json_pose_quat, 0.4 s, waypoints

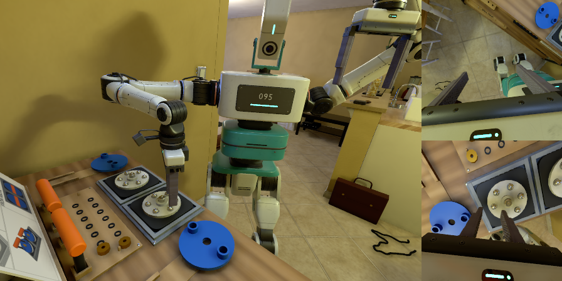R 375 -289 888, -1 -1 -100, -94 -34 1, 47. L 294 220 1249, 0 0 -100, 0 -100 0, 128. Base. Camera 866 -182 1272, -93 0 -37, -3 100 7
{"right": {"position": [0.375, -0.289, 0.888], "rotation": [0.006, 0.817, -0.576, -0.001], "gripper": 0.047}, "left": {"position": [0.294, 0.220, 1.249], "rotation": [0.000, 1.000, 0.001, 0.001], "gripper": 0.128}, "base": [0.000, 0.000, 0.000]}

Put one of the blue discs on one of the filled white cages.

{"right": {"position": [0.427, -0.229, 0.885], "rotation": [0.003, 0.855, -0.519, 0.003]}, "left": {"rotation": [0.001, 1.000, 0.001, 0.000]}}
